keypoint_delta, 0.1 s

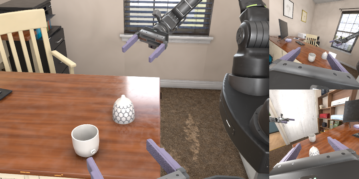R 13 383 943, -55 26 -79, -83 -11 55, 110. L -21 353 364, -45 7 89, 89 3 45, 110. Camera 607, 0 50 87, 100 0 0

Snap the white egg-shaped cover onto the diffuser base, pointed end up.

R495505465488523509499533525 L500500500500500500500500500
